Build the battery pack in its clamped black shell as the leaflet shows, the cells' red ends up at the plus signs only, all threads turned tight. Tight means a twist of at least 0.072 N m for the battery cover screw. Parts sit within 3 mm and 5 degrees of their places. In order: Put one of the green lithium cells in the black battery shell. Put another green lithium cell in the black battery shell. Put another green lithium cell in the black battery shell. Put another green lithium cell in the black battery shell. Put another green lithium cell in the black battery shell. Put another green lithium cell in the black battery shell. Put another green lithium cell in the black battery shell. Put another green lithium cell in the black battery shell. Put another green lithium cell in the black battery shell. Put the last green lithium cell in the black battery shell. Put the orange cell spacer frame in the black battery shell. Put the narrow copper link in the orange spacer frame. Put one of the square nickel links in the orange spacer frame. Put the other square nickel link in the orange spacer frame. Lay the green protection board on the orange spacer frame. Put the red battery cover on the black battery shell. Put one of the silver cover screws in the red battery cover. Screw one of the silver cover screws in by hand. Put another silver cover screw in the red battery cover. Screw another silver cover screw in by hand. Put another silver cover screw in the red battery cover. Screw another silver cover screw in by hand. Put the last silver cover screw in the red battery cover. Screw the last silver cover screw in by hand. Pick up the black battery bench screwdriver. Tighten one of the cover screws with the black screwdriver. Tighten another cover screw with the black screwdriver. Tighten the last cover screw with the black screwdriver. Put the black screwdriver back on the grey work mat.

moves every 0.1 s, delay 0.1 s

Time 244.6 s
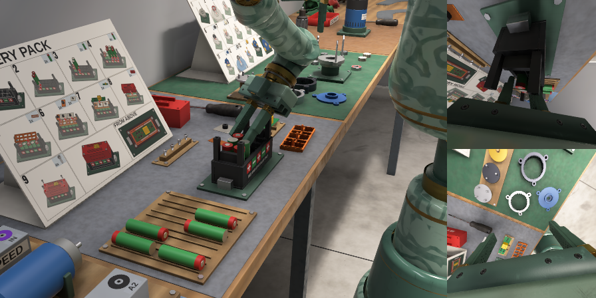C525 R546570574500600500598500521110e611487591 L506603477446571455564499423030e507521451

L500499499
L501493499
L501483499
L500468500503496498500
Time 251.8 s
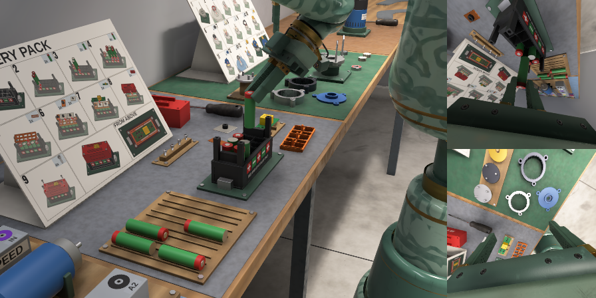C525 R546570574500600500598500521110e611487591 L511582474434571476534499406020e500512444

L501505499
hold
hold
hold
L501506500
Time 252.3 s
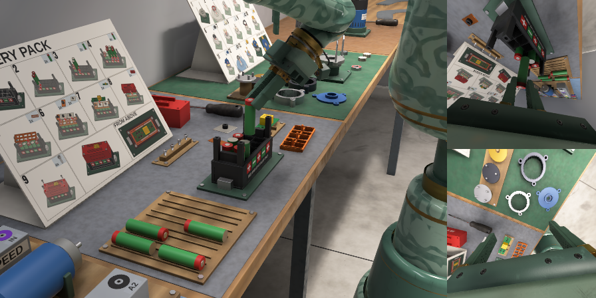C525 R546570574500600500598500521110e611487591 L511584474434571476534500406020e500513444

L501513500
L501516499
L500516499e504518492
L500516499
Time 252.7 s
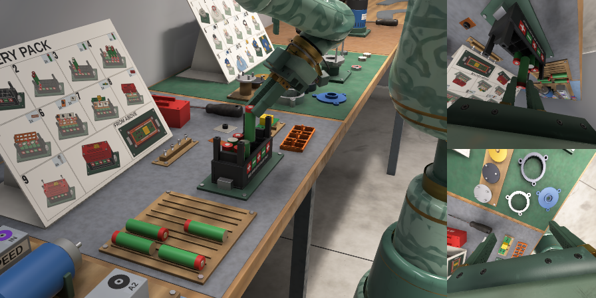C525 R546570574500600500598500521110e611487591 L512589474434571476534500406020e502519442

L500517500
L501519500
L501522500500500499500
L501521499
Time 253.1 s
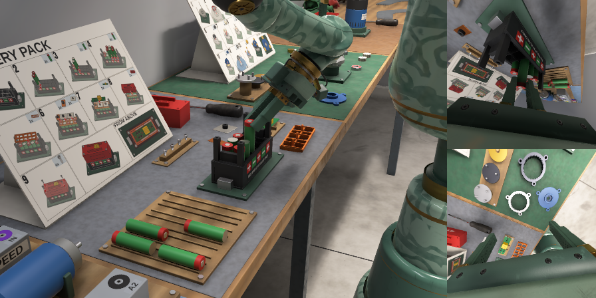C525 R546570574500600500598500521110e611487591 L511597474434571476534500406020e504526440

L501516499
L501509500
L501504500
hold
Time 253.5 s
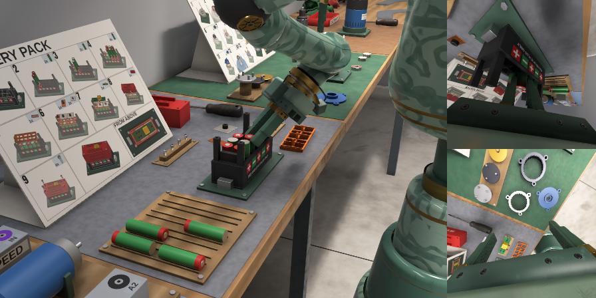C525 R546570574500600500598500521110e611487591 L511603474434571476534500406020e506529440

hold
L501500499500500500510
L501500499500500500505
L500499500
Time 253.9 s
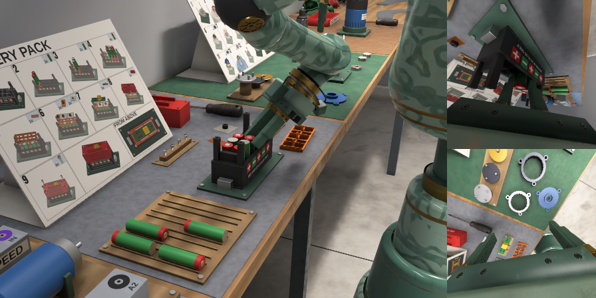C525 R546570574500600500598500521110e611487591 L512603474434571476534500406025e506529440

L500499500
L500498500
L500489500
L498478501501499499500
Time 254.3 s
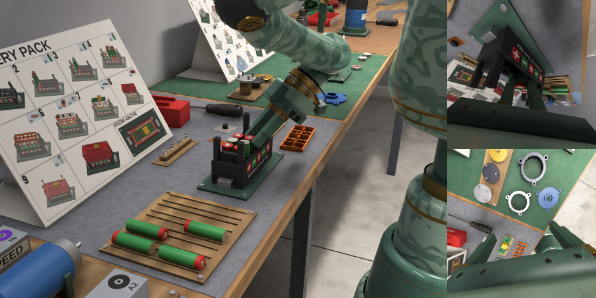C525 R546570574500600500598500521110e611487591 L512602474434571476534499406025e506529440

L490474504503493496500
L481476508505486493500
L469482514509477488500
L459488517512470484500
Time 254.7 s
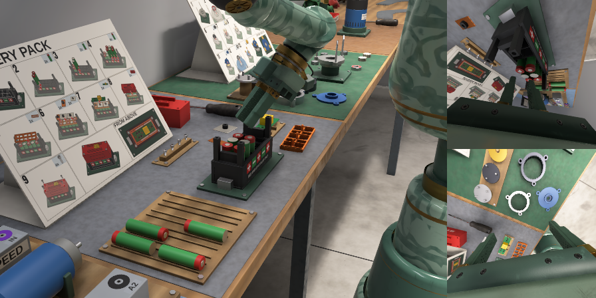C525 R546570574500600500598500521110e611487591 L504592478447580470551502414025e500520436

L457492510515467483500
L462493498518466483500
L471496479520465486500
L478498462521465489504
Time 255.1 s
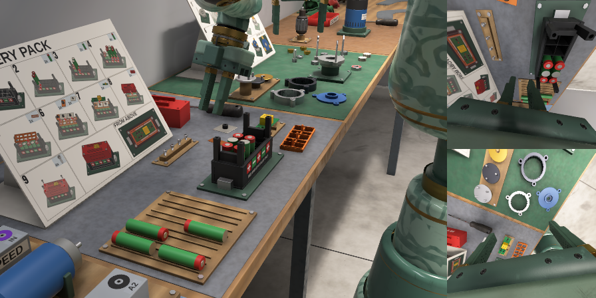C525 R546570574500600500598500521110e611487591 L488589477483595474587502450025e496517422

L484500451522465491500
L486499447523465494500
L488501446524465498500
L490502446524465501500
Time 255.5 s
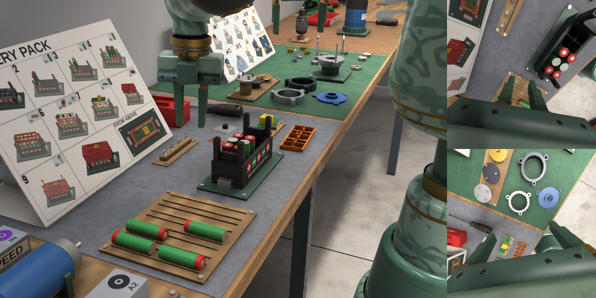C525 R546570574500600500598500521110e611487591 L482589456497600503600503500029e501515387

L497507448523465505500
L504512451522466508500
L512515459518470510500
L516515467515474511500
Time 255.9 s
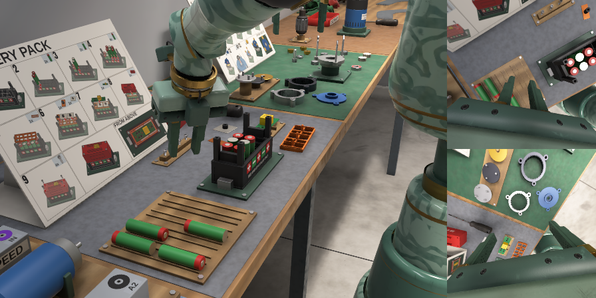C525 R546570574500600500598500521110e611487591 L483594436479594528588505548029e515506361

L517515472513477511500
L517515473513478510500
L517515473513478510500
L517515474512478510500
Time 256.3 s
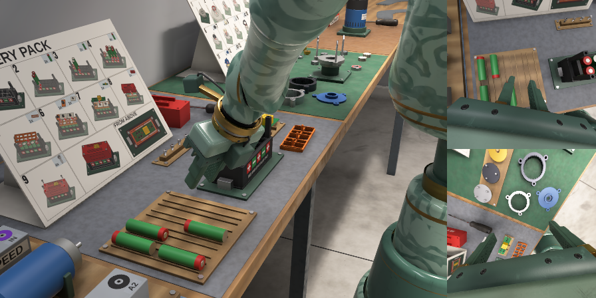C525 R546570574500600500598500521110e611487591 L490599426459585533569506572029e521504356

L516514476512479510500e511514495
L514513479511481510500
L510514485508487507500
L505513493504493503500
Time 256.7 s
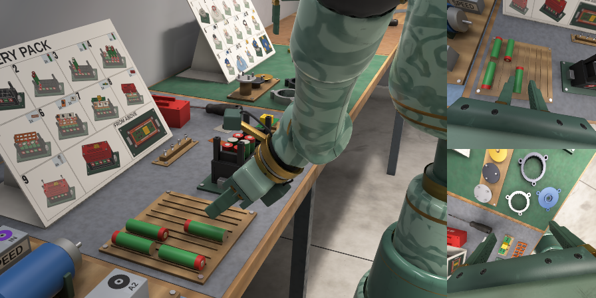C525 R546570574500600500598500521110e611487591 L496606416438572531545500589029e526510354

L502509497
hold
hold
hold
hold
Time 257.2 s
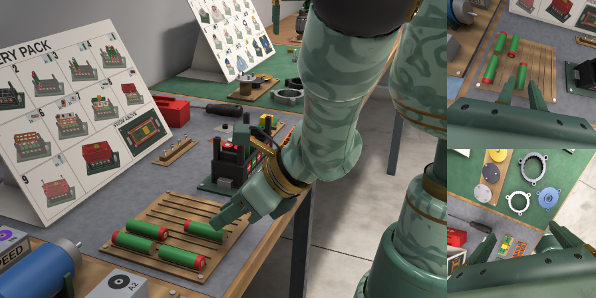C525 R546570574500600500598500521110e611487591 L497608415437571530543500590029e526512354

L500507501500501501500
L500514501
L500517500
L500514500
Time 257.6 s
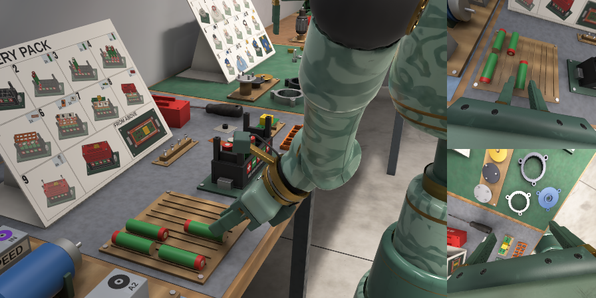C525 R546570574500600500598500521110e611487591 L496612415436571531544500590029e527515355

L500509500
hold
hold
L501500500500500500483
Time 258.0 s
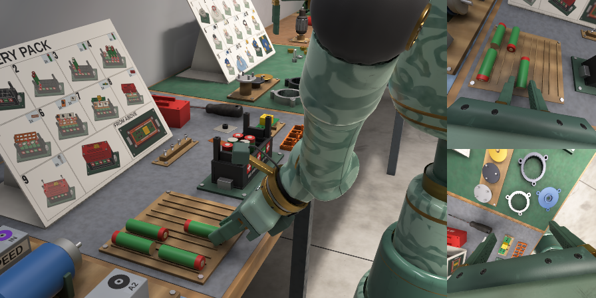C525 R546570574500600500598500521110e611487591 L496615415436571531544500590029e528518356

hold
hold
hold
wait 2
L500489501500501500500
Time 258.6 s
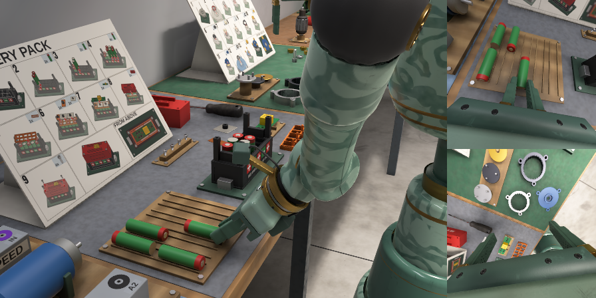C525 R546570574500600500598500521110e611487591 L496615415436571531544500590020e528519356

L498478503498503499500
L491470510494509496500
L486467517491516493500
L484467522489520491500
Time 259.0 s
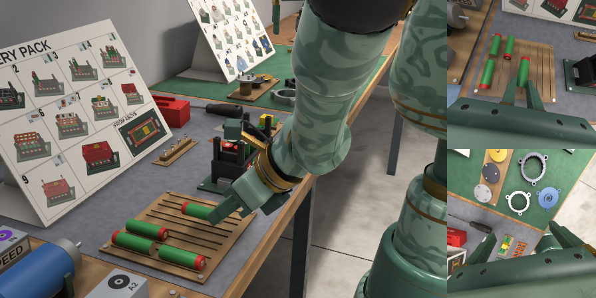C525 R546570574500600500598500521110e611487591 L493605419445577532555504584020e524508354

L484469523489520491500
L484470523489520491500
L484470523488521491500
L484470523488521491500
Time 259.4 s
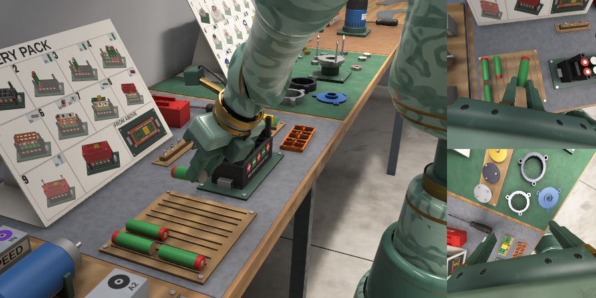C525 R546570574500600500598500521110e611487591 L486592428465588532577508563020e521501355

L485470524489521490500
L486470528487523489500
L487469537483528489500
L492472547479533490500
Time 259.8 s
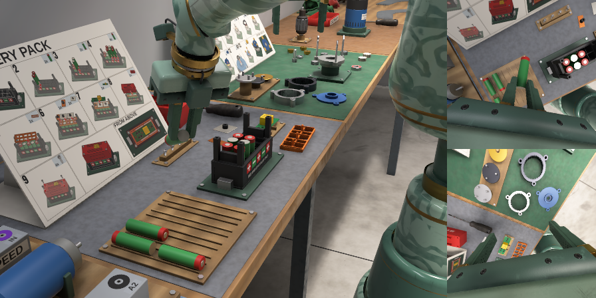C525 R546570574500600500598500521110e611487591 L480579440488597521595505532020e513508364

L500481556477535493500
L506490562476535498500
L510496565476535503500
L513498565476534506500
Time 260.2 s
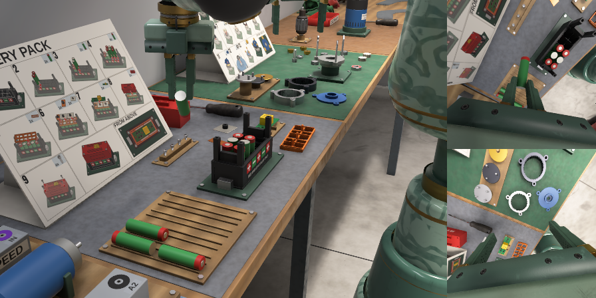C525 R546570574500600500598500521110e611487591 L480574465496600491598502481020e498517399

L514500563477534509500
L518502555479534512500
L526505539481534514500
L535508518483533516500
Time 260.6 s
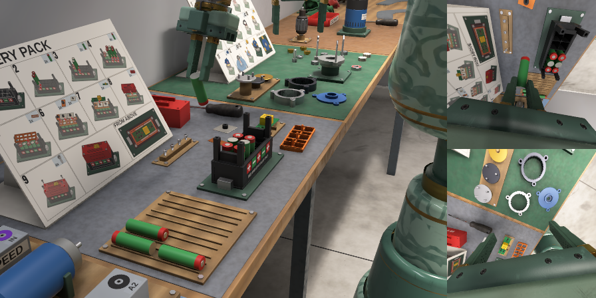C525 R546570574500600500598500521110e611487591 L486574486475592469580502441020e497516428

L543511498486532516500e506495526
L544513487488528515500e503488522
L537512484490522512500e504485524
L526511487493514508500
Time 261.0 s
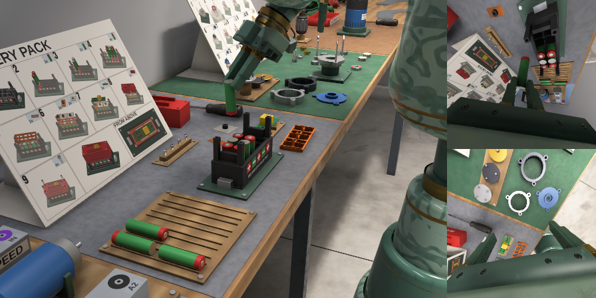C525 R546570574500600500598500521110e611487591 L505580485439574472543501410020e500513444

L514512492496507504500
L506512496
hold
hold
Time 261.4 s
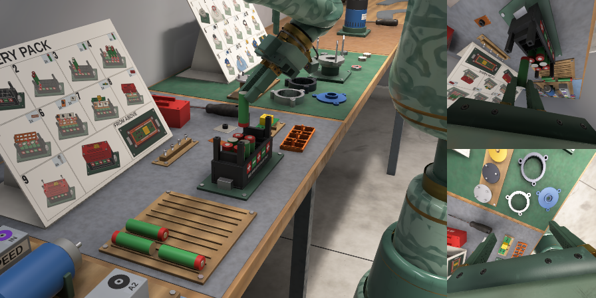C525 R546570574500600500598500521110e611487591 L508584483435571473537499407020e502514447

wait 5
L500500499
hold
hold
L500499500500501501500
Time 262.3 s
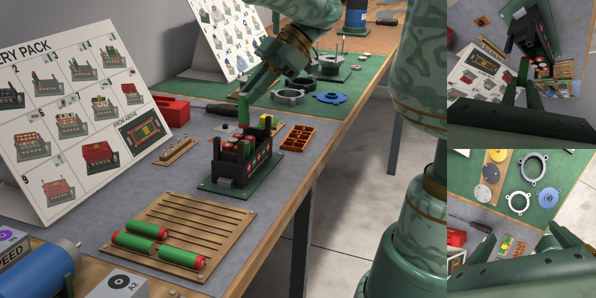C525 R546570574500600500598500521110e611487591 L508584483435571473537499407020e502515447

hold
L501500500500500500500
L501505500
L500511499
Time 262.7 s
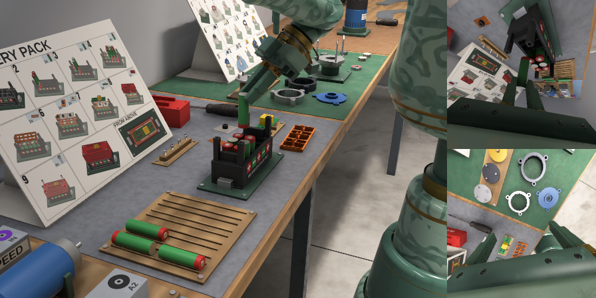C525 R546570574500600500598500521110e611487591 L508584483435571474537499407020e502515447

L500515499
L500516499
L501516500
L501516500
